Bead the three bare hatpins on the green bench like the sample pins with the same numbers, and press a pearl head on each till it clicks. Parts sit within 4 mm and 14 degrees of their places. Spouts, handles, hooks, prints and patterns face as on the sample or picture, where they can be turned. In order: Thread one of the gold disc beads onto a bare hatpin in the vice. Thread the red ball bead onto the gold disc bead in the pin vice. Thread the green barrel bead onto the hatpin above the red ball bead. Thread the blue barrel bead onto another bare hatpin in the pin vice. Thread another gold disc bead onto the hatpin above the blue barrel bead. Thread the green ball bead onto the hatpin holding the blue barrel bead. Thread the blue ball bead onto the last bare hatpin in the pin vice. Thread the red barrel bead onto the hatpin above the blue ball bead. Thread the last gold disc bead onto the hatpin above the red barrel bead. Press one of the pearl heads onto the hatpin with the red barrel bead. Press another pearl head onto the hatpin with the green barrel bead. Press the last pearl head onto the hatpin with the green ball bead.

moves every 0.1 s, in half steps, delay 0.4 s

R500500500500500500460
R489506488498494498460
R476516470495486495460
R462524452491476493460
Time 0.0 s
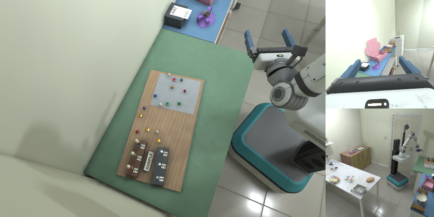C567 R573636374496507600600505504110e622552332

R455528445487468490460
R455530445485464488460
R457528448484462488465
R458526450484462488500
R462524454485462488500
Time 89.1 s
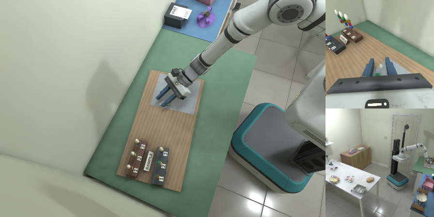C567 R485714350428554457449500586031e572602365

hold
hold
hold
hold
hold
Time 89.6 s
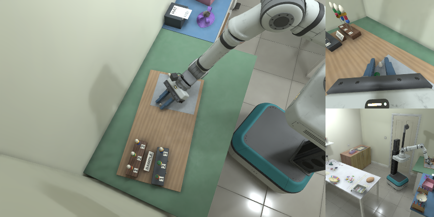C567 R484719350428554457449500586017e570605365

hold
R501474496
R499448490
R497424465
R494422439
R490426412
R489434400
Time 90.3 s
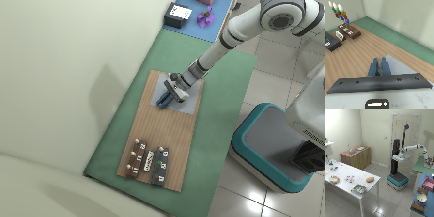C567 R484716349428554457449500586011e572601364

R490444392
R493452390
R495458386
R497462385
R500468383500502502500
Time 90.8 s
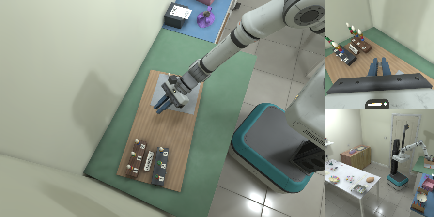C567 R482698331428554457449500586011e577588350

R502476383
R506486382
R510494382
R509504388498500500500
R505514402
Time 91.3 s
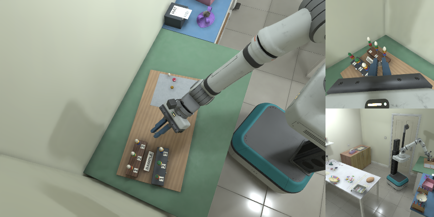C567 R481689303427554458450500587011e582584333

R498522427
R492522453
R491512479500500500500
hold
R500498500
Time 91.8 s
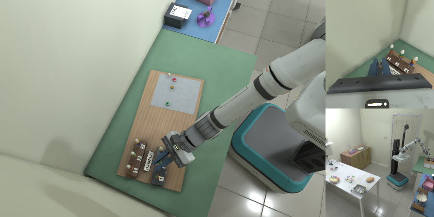C567 R483690275427553457450501587011e583588318

hold
hold
R500502502
R500506502
R500510502
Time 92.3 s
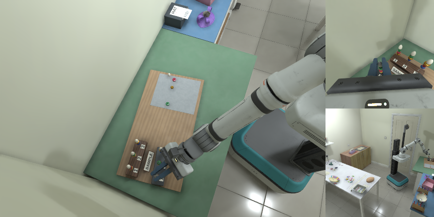C567 R481692271427553458450501587011e582590316

R500510502
R500512502
R500512500
hold
R500506500
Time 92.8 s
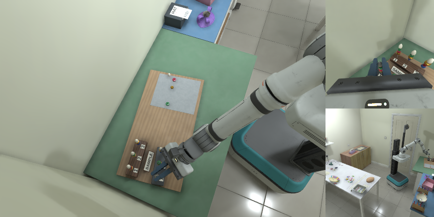C567 R481693271427553458450501587011e581591316

hold
hold
R500510502
R500518502
R500528502
R500536502
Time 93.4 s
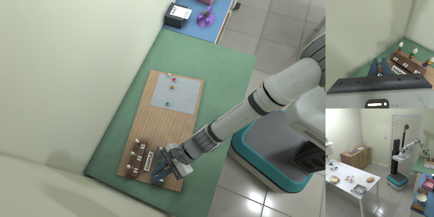C567 R481695271427553458450501587011e580592316

R500540502
R500546502
hold
hold
hold
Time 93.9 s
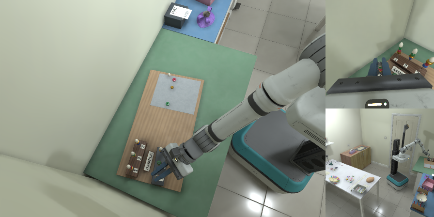C567 R481695271425551456450501587011e580593316

R500526502
R500514502
R500506502
R500502502
R500500502
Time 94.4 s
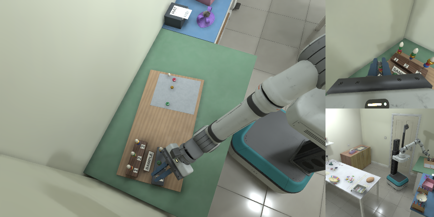C567 R481696271425550456450501586011e579594316

hold
hold
R500500502500500500510
R500500502500500500509
hold
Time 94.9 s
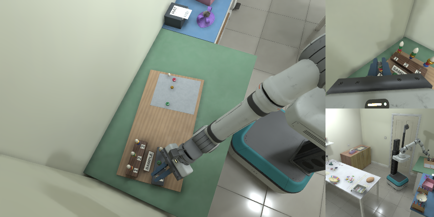C567 R481696271427553457450501587011e580593316

hold
R502494500
R506482501
R506480501
R504486499
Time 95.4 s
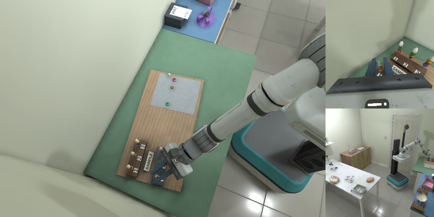C567 R481696271427553457450501587020e580593316

hold
hold
R500500500500500500479
hold
hold
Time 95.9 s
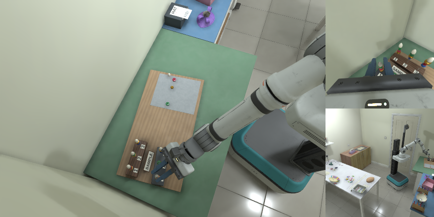C567 R482693271427553457450501587020e581590316

hold
hold
hold
R500508500
R500516500
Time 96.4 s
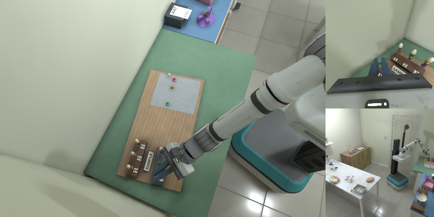C567 R482693271427553457450501587009e581590316

R500524500
R500532500
R500538500
R500542500
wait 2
R502546502
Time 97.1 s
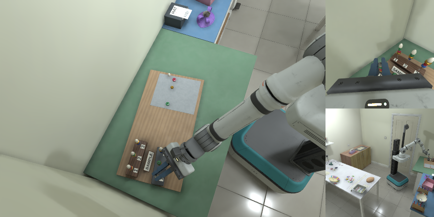C567 R482693271425551457450501587009e581591316

R502548502
hold
hold
R502552502
R502554502
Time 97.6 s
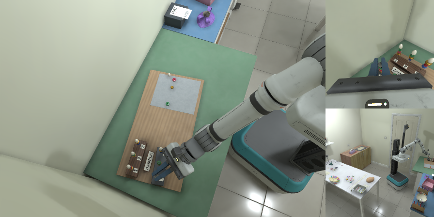C567 R482693271425549456450500587009e580592316

hold
hold
R502556500
R502558500
hold
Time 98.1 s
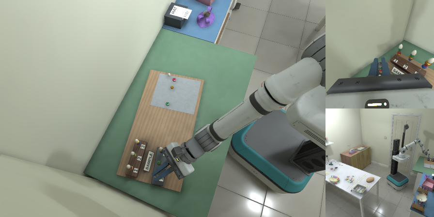C567 R482693271424548456450500586009e580592316

hold
R502560500
R502562500
hold
hold
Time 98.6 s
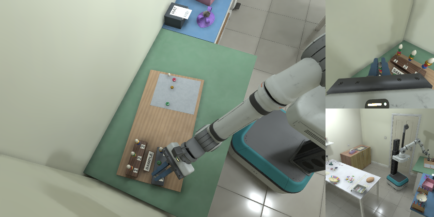C567 R482693271424548456450500587009e580593316

R504564501
R504566501
hold
hold
hold
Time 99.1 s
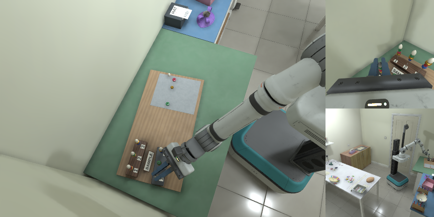C567 R482694271424547456450500587009e580593316

R504538501
R504516501
R504506501
R504502501
R504500501
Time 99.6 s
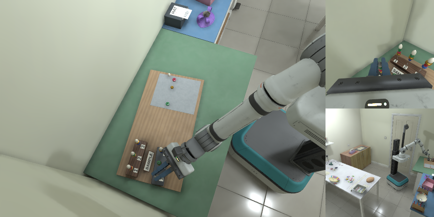C567 R482694271424548456450500587009e580593316

hold
hold
R500498500500500500500
hold
hold
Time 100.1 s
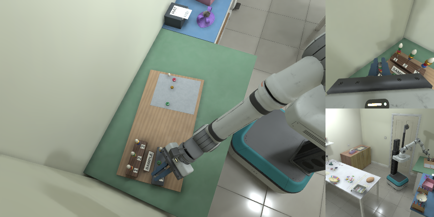C567 R481694271427553457450501587009e581591316

hold
R500502500
hold
R500500500
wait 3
R500500500500500500512
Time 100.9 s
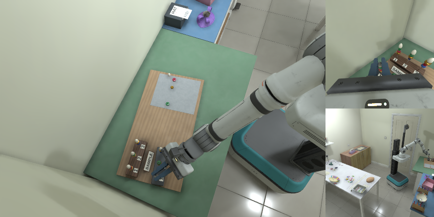C567 R482693271427553457450501587009e581591316

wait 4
R502500500
R504500501
hold
hold
hold
R500502500
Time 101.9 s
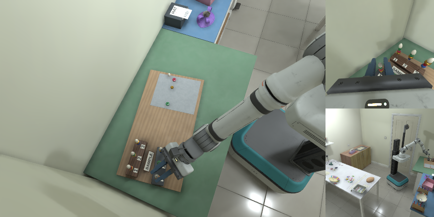C567 R482693271427553457450501587021e581590316

R500504502500500500479
hold
R500502500
hold
hold
hold
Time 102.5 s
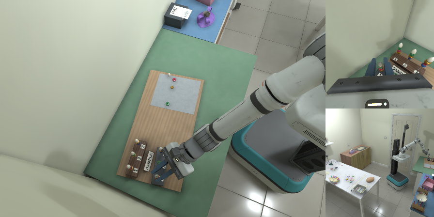C567 R482694272427553457450501587017e581591316

hold
hold
R500498500
hold
R500496500
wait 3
R500488500
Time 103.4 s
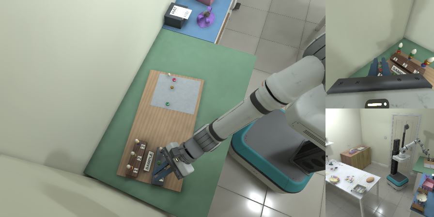C567 R482694271427553457450501587010e581590316

R500480500
R500482500
R502492500
hold
hold
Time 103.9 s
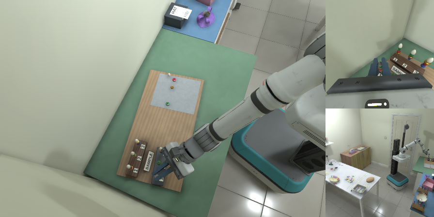C567 R482691271427553457450501587010e582589317

R500502500
R498508500
R498510500
R500512500
R500510500
R500510500
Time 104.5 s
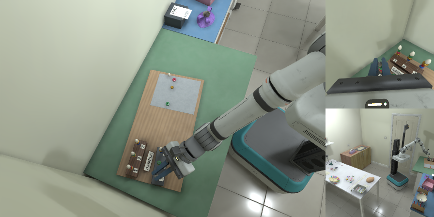C567 R482691271427553457450501587010e582589317

R500508500
hold
hold
hold
R500510500503500496500
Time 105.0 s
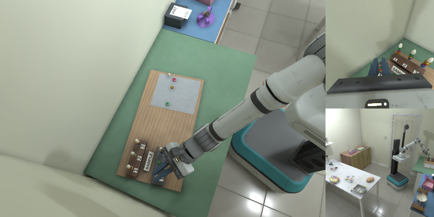C567 R482694271427553457450501587010e581591316

R502522502503500494500
R502532502503500494500
R504540503503500492500
R504546503505500491500
R504552503508500489500
hold
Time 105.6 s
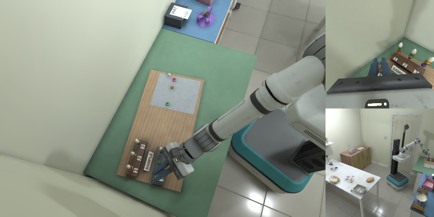C567 R482694271427553457450501587010e581591316

hold
R502530500503502492500
R502512500501502496500
R500502500500500498500
R500496500
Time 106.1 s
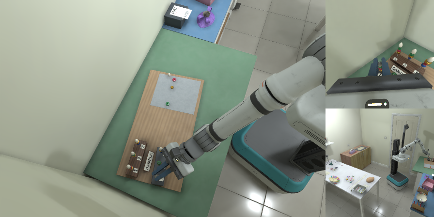C567 R482694272427553458450500587010e580592316

hold
hold
R500498500500500500521
R500500500
hold
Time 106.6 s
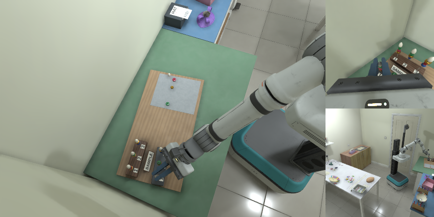C567 R482694272427554458450500587010e581591316

hold
hold
hold
hold
R514488514
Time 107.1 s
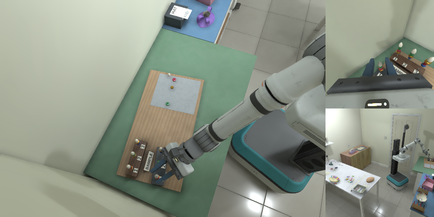C567 R482694272427554458450500587031e581591316

R526476534
R527466566500502502500
R520470591500504500500
R512478609500506500500
R507486616500506500500
R506494618500508500500
R504500620500510500500
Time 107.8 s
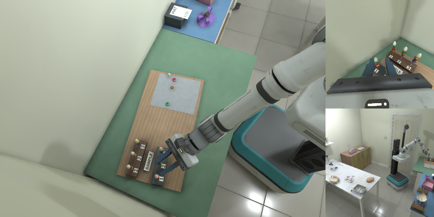C567 R486689283426553459451500587031e584583323

R506504618500510500500
R508508618500510500500
R508512618500510500500
R510514618500512500500
R510516616500512500500
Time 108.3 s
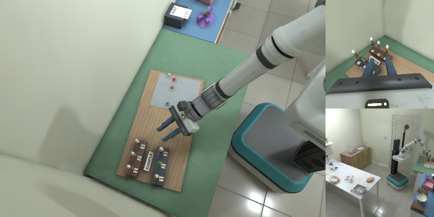C567 R488687312424553464457500590031e585578338

R515520615500512500500
R515522615500510500500
R517524615502510498500
R517526615502510498500
R517530613500510500500
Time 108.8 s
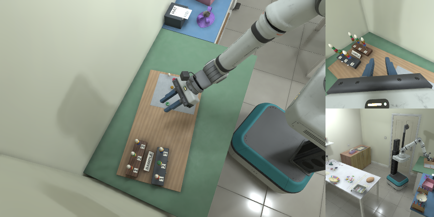C567 R491691342420553471466501594031e585579353

R517532611500510500500
R518534609500508500500
R517534599502506500500
R514536589500506500500
R508534564
